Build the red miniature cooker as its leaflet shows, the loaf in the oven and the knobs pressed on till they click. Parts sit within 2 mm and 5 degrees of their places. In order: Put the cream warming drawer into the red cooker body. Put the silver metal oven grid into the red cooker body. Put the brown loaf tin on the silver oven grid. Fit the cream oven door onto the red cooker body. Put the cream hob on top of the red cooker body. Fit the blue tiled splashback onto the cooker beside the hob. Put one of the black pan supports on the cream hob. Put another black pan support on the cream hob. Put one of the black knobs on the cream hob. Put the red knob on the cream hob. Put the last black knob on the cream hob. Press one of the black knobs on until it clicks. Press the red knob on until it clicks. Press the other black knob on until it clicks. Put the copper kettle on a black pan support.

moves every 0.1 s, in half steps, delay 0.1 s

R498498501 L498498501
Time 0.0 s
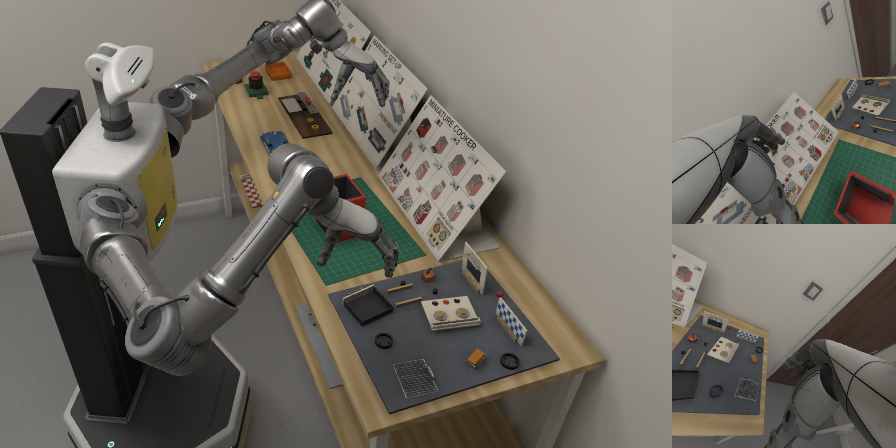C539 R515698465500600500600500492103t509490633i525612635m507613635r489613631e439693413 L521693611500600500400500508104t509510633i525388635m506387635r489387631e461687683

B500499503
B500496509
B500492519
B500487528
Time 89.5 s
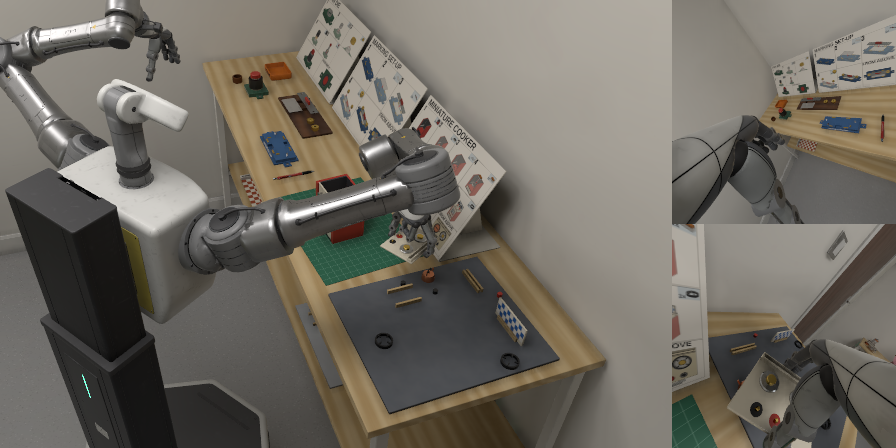C539 R552752545500600500578500437090t510499635i526606636m507606636r489547560e546666485 L390693649500600500469500405104t509510633i525388635m506387635r489387631e299677617

R443472571503446501500t497515501
R443472571503448501500t497514501i500494501
R443476571500448500500t497514501
R441478574500448500500t497515501i500495501e484482548
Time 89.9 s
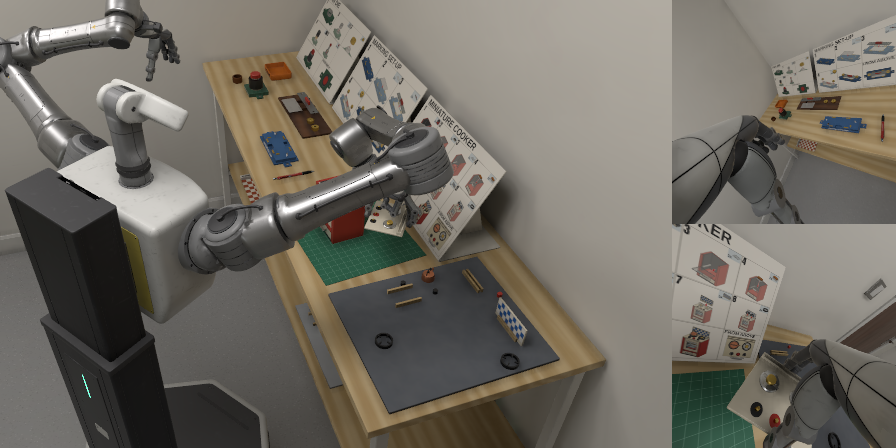C539 R539746561500600500596500473090t510499634i526606636m507605636r489547560e543662494 L390693649500600500469500405104t509510633i525388635m506387635r489387631e299677617

R439484575503448501500t497515501e482484549
R438488578503450501500t497515501e483490551
R436496579503454501500t497515501e483498560
R437504580503460501500t497515501e482504567
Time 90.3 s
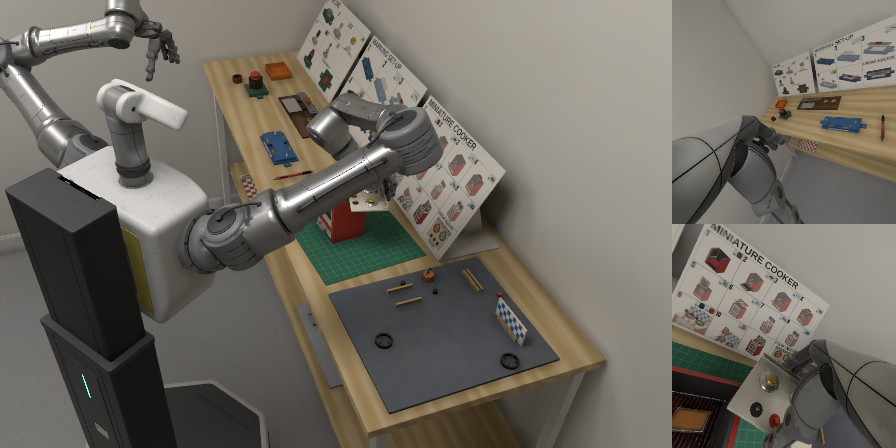C539 R526742578500600499599500513090t510499634i526606636m507605636r489547560e539658506 L390693649500600500469500405104t509510633i525388635m506387635r489387631e299677617

R446514571503468501500t497515501e483510564
R455520558501476502500t497515501e486516556
R469520537501486502500t497515501e489516541
R484516521503494501500t497515501e495512525
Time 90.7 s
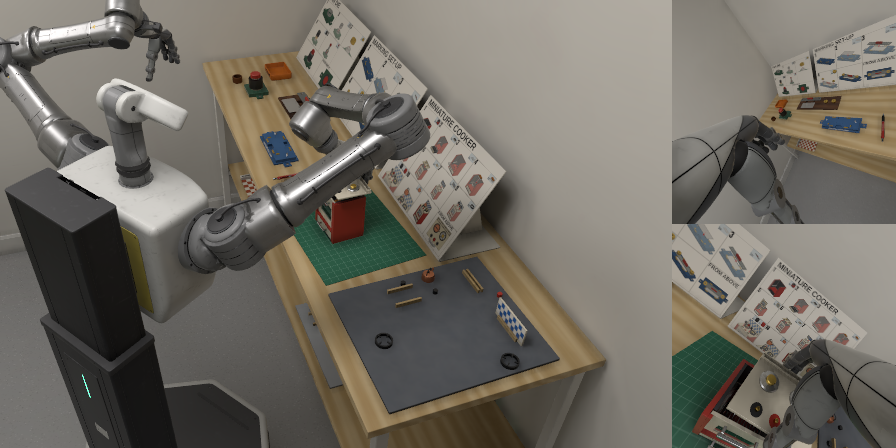C539 R513745594500600499593500537090t510499634i526606636m507605636r489547560e535660520 L390693650500600500469500405104t509510633i525388635m506387635r489387631e299677617

R495508507503498501500t497515501
Rt497515501
Rt497515501
Rt497515501
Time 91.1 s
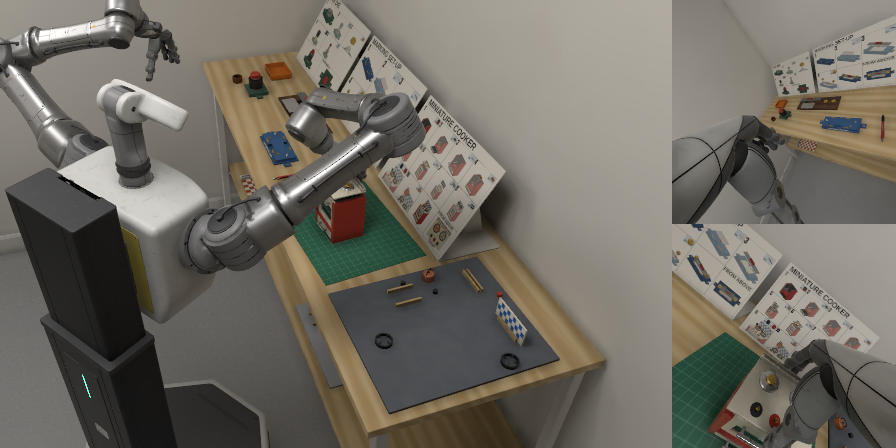C539 R511748598500600500591500540090t510499634i526606636m507605636r489547560e534661523 L390693649500600500469500405104t509510633i525388635m506387635r489387631e299677617

Rt497515501
Rt497515501
Rt497515501
R502498495t497515501
Rt497515501
Rt497515501
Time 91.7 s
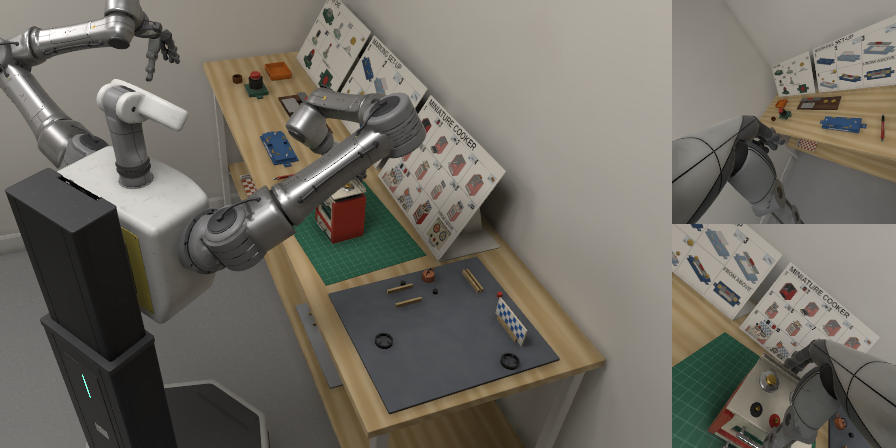C539 R511748597500600500591500540090t510499634i526606636m507605636r489547560e534661523 L390693649500600500469500405104t509510633i525388635m506387635r489387631e299677617

Rt497515501
Rt497515501
Rt497515501
R500500496502500499500t497515501
R500504496t497515501
R501506497t497515501
R501508497t497515501
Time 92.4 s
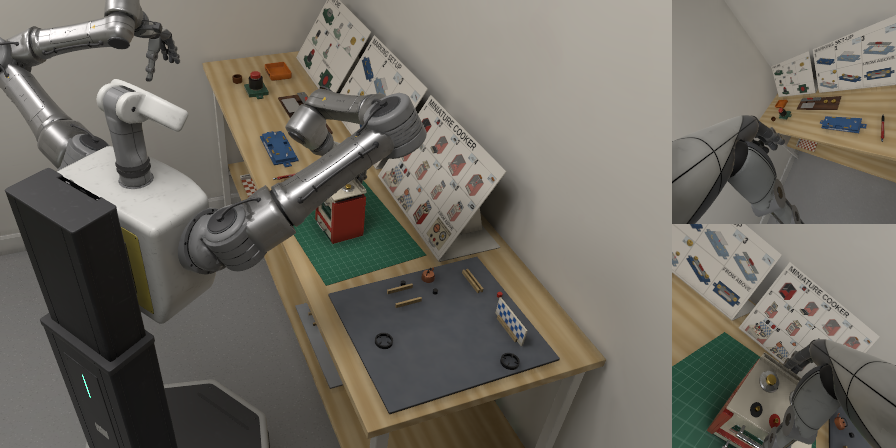C539 R511748597500600500592500540090t510499634i526606636m507605636r489547560e534661523 L390693649500600500469500405104t509510633i525388635m506387635r489387631e299677617

R501508497t497515501
R501508497t497515501
R501508497t497515501
Rt497515501m499491500
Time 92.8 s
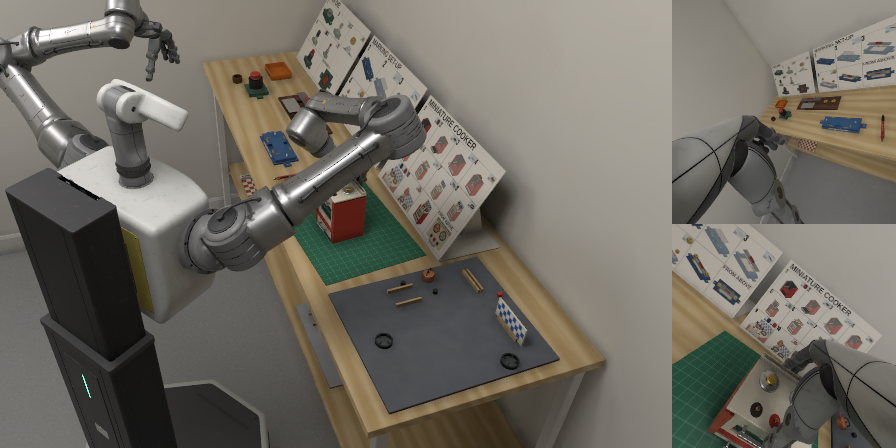C539 R511750597500600500592500540090t510499634i526606636m507605636r489547560e534663523 L390693649500600500469500405104t509510633i525388635m506387635r489387631e299677617

R501502497t497515501
Rt497515501
Rt497515501
Rt497515501
Rt498508501i500498501m500496500
Rt500501500i500499500m500499500
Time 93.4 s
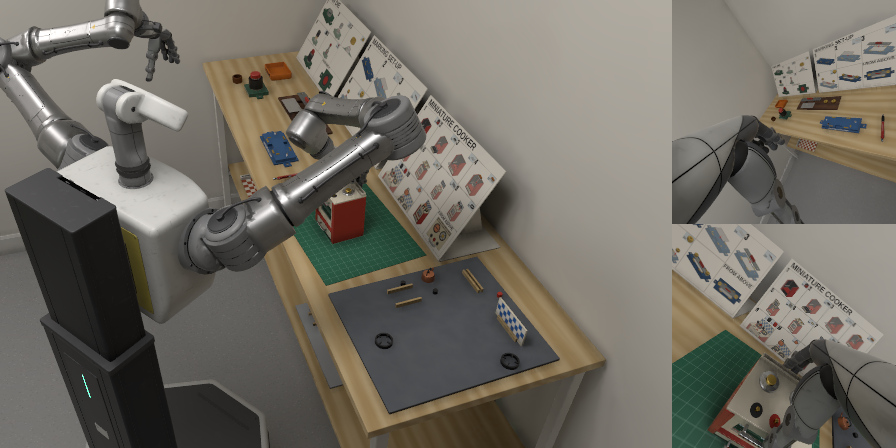C539 R511751597500600500591500540090t510498634i526606636m507605636r489547560e535663524 L390693649500600500469500405104t509510633i525388635m506387635r489387631e299677617

Rt500499500i500501500m500501500
hold
Rt500500501i500501500m500501500
Rt500500501i500501500m500502500
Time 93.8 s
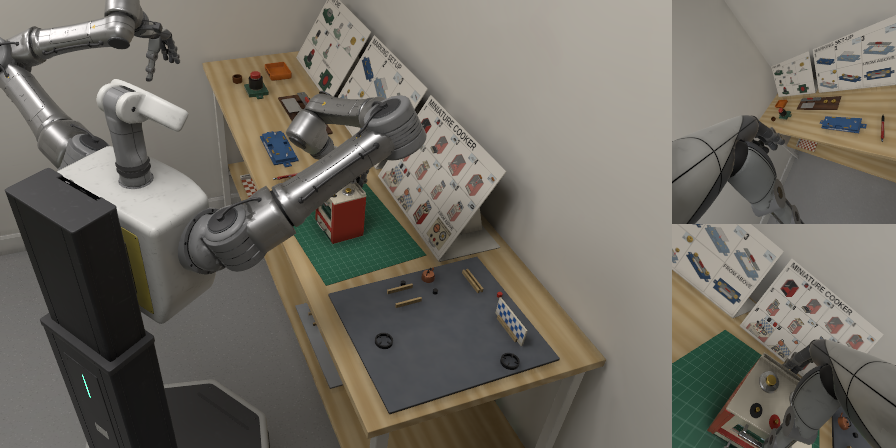C539 R511751597500600500591500540094t510496634i526607636m507606635r489547560e535663524 L390693649500600500469500405104t509510633i525388635m506387635r489387631e299677617

Rt500498500m500503500
Ri500501500
R501494497
R500482496
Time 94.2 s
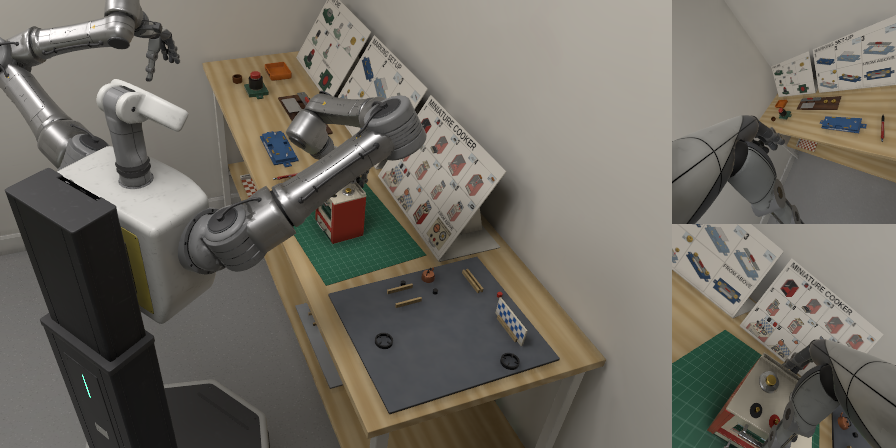C539 R511751597500600500592500540098t509494634i526608636m507609636r489547560e535663524 L390693649500600500469500405104t509510633i525388635m506387635r489387631e299677617

R502470495t500501499i499501499m500497499r500496511
R505462493t501504500i499497500m500493500
R521462479t501507499i499494499m500490500r500498509
R542470455t502509500i500491500m500489501
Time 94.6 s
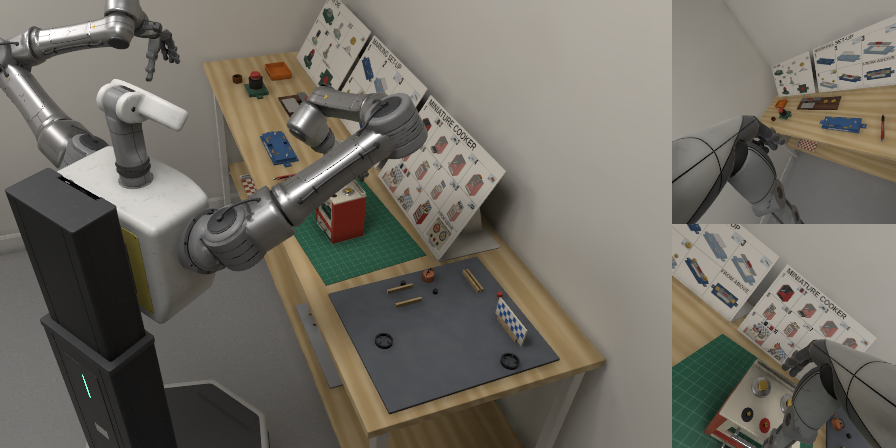C539 R512745596500600501591500540092t510497634i526607636m507604635r489543570e535660521 L390693649500600500469500405104t509510633i525388635m506387635r489387631e299677617

R565480434t502510500i500490500m500489500
R579490421500502500500t502510500i500490500m500489500e530500398
R585498415t502511500i500489500m500489500e524506392
R585502415t502510500i500490500m500489500e523516388
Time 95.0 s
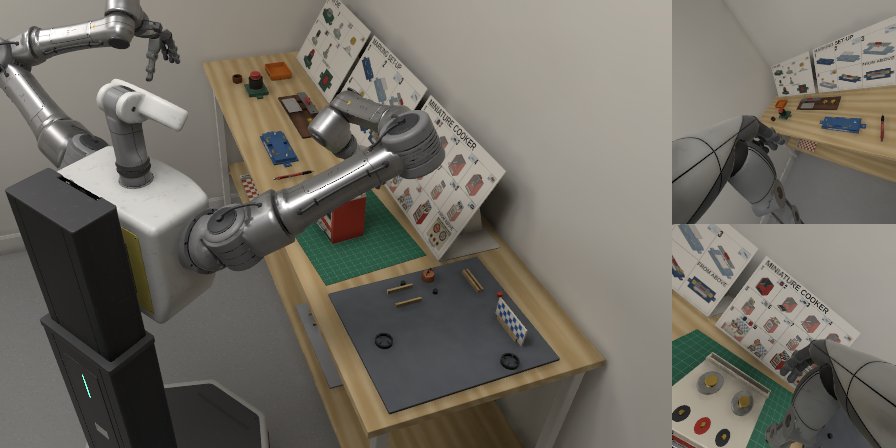C539 R525742584500600501592500540070t512507634i525596636m507592635r489544571e540659502 L390693649500600500469500405104t509510633i525388635m506387635r489387631e299677617

R585506415t502510500i500490500m500489500e516522389
R585510415498502501500t502510500i500490500m500489500
R583512414t501509500i500489500m500489500
R583512416500502500500t501509501i500489500m500494500
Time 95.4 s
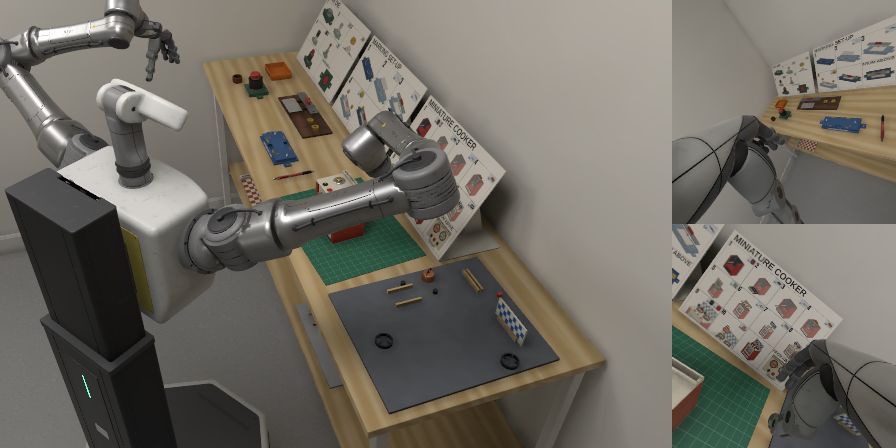C539 R546743564500600500592500539041t514522634i525581636m507576636r489544571e544664477 L390693649500600500469500405104t509510633i525388635m506387635r489387631e299677617

R583514416500504500500t501509501i500494500m500495500
R583516416t500503500i500494500
R583518416t501504500
R583520416499502498500
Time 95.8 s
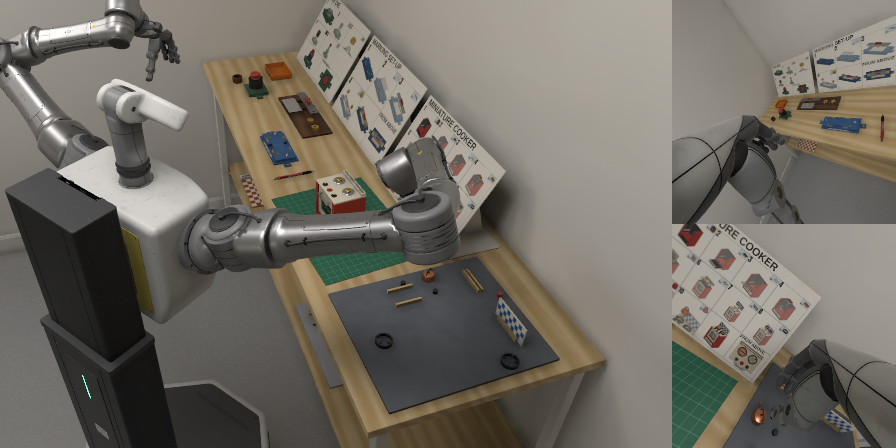C539 R565747546499600500593501538025t515530635i525572636m507570636r489544571e543670454 L390693649500600500469500405104t509510633i525388635m506387635r489387631e299677617

R582522417t500502500
R581522420502502499500
R583524419502502499500
R580526418500502500500
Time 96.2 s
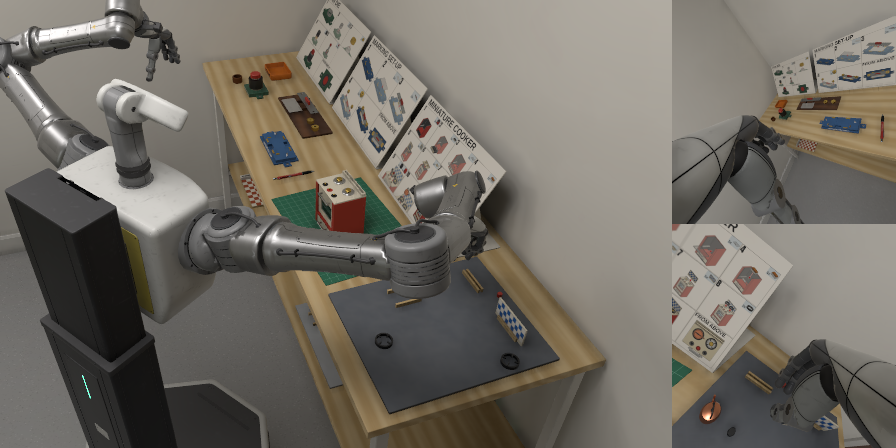C539 R584752528499600500593501537022t515532635i525570636m507570636r489544571e538675439 L390693649500600500469500405104t509510633i525388635m506387635r489387631e299677617

R580528418
R579532421502502499500
R571532427
R561530438501502497500
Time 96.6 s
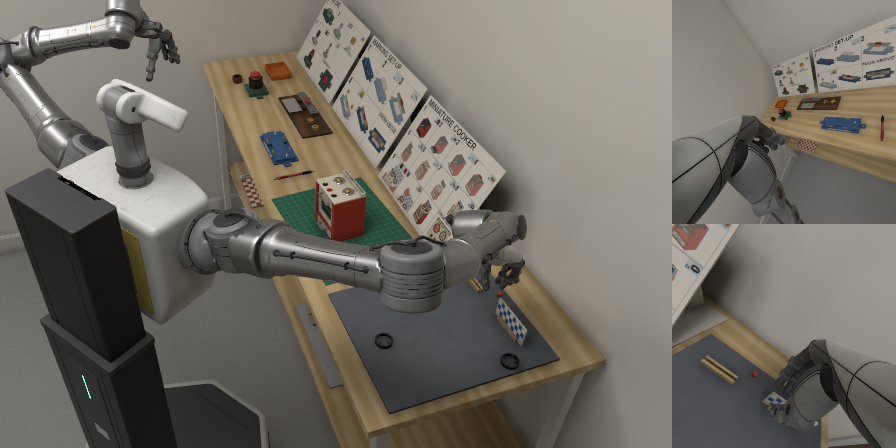C539 R602759511499600500593501536022t515532635i525570636m507570636r489544571e535678433 L390693649500600500469500405104t509510633i525388635m506387635r489387631e299677617

R546526453
R529518468
R514510484
R504502494
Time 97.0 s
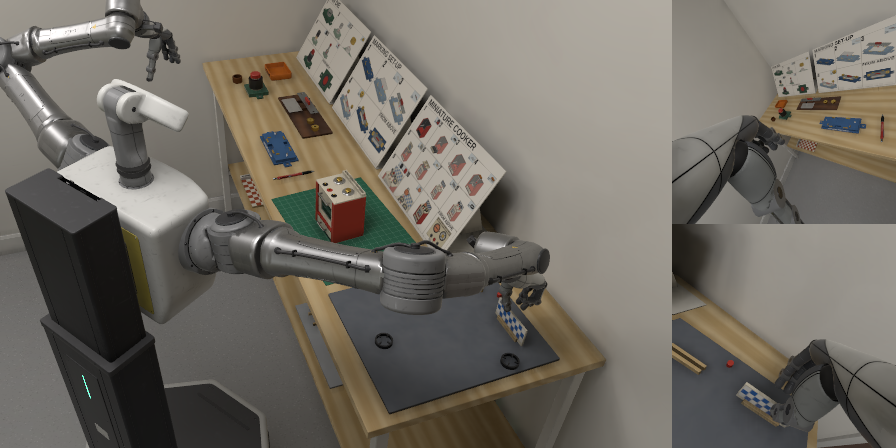C539 R611764502499600500594501535022t515532635i525570636m507570636r489544571e535679433 L390693649500600500469500405104t509510633i525388635m506387635r489387631e299677617

hold
hold
hold
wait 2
R496498502
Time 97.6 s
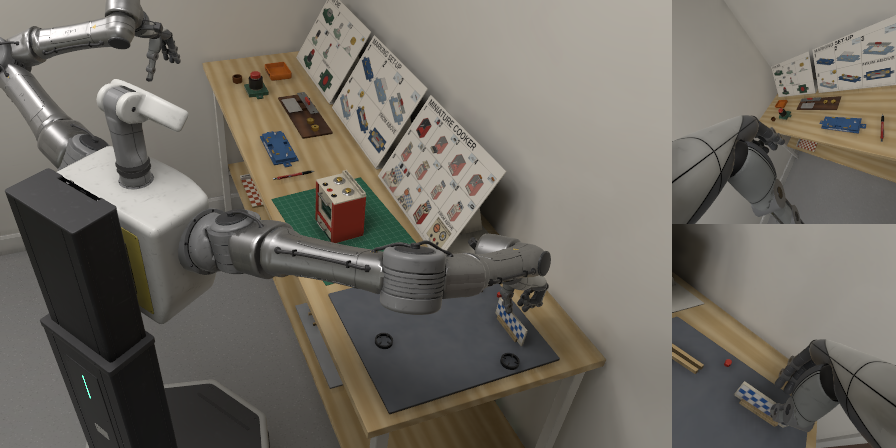C539 R612765501500600500594500535022t515532635i525570636m507570636r489544571e535680433 L390693649500600500469500405104t509510633i525388635m506387635r489387631e299677617

R495498503
hold
hold
R499510498
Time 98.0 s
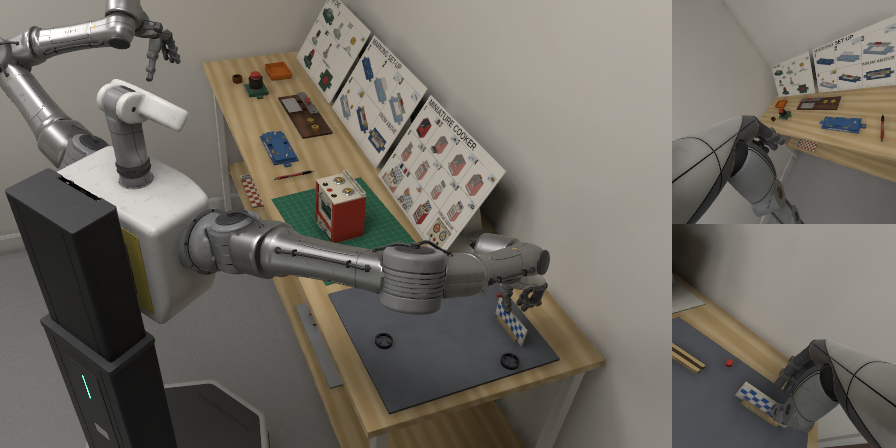C539 R612765502500600500594500535022t515532635i525570636m507570636r489544571e535680433 L390693649500600500469500405104t509510633i525388635m506387635r489387631e299677617

R499522498498500501500
R497526499
R497522499
R497518499
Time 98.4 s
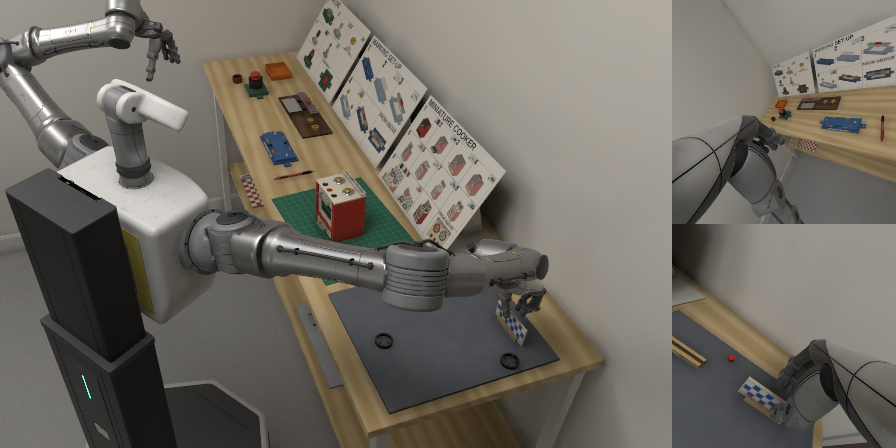C539 R612770502499600499594501535022t515532635i525570636m507570636r489544571e537680434 L390693649500600500469500405104t509510633i525388635m506387635r489387631e299677617

R497514499
hold
hold
hold
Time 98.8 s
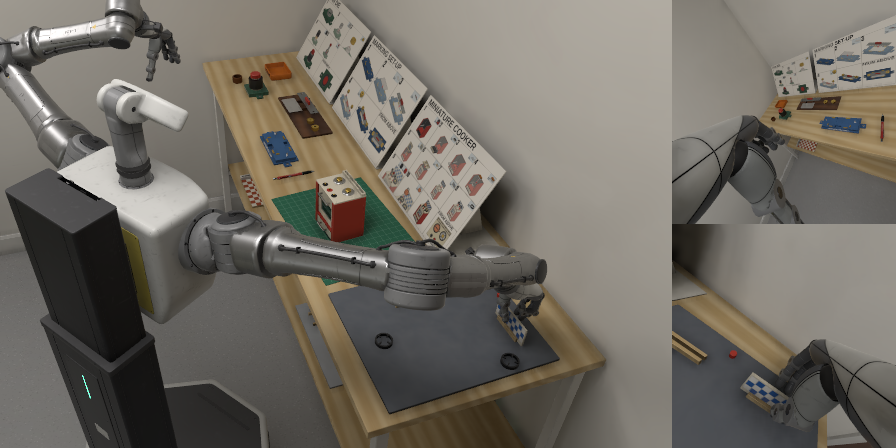C539 R612773501499600499594501535022t515532635i525570636m507570636r489544571e538681436 L390693649500600500469500405104t509510633i525388635m506387635r489387631e299677617

R497498499t501504500i500495500m500496500
Rt501506500i500494500m500494500
Ri500493500m500494500
Rt501505500i500493500m500494500
Rt501505500i500493500m500494500
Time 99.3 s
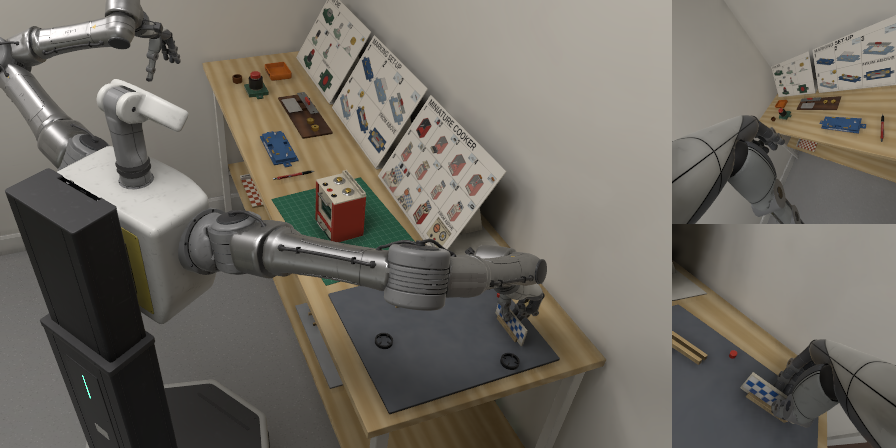C539 R612773501499600499594501535010t516537635i525563636m507564636r489544571e538681436 L390693649500600500469500405104t509510633i525388635m506387635r489387631e299677617

Rt501505500i500493500m500494500
Rt501505500i500495499m500494499
Rt500502499m500498499
Rt501507497i499496498m499498498r500500498
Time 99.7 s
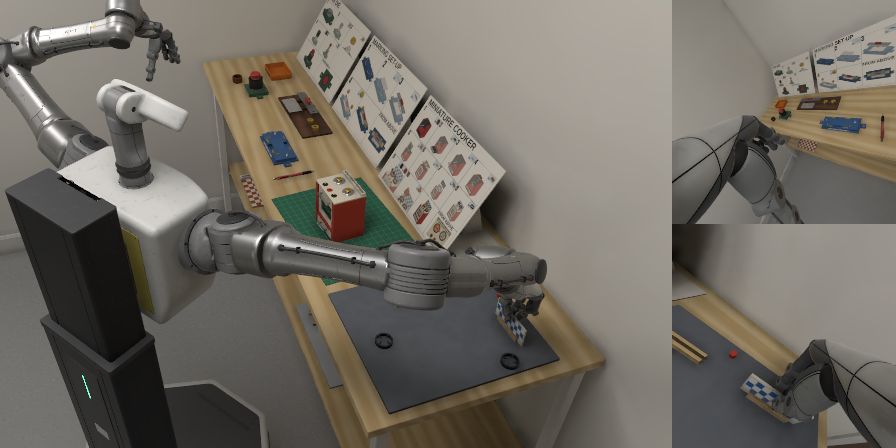C539 R612773501499600499594501535001t517540635i526558637m507558636r489544571e538681436 L390693649500600500469500405104t509510633i525388635m506387635r489387631e299677617

Rt501509496i499495498m499498498r500500497
Rt501509497m499497498r500500497
Rt501508498m500497499r500500497
R497490499t501508498r500500497
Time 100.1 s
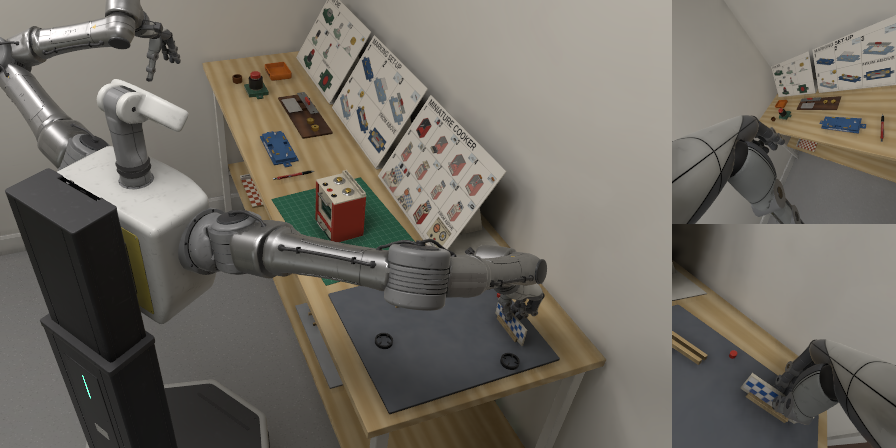C539 R612773501499600499594501535000t517541634i526557636m506558635r489544568e538681436 L390693649500600500469500405104t509510633i525388635m506387635r489387631e299677617

R497478499
R497468499t501508498i498494498r500500497
R497466499
R499476498i498495498r500501497
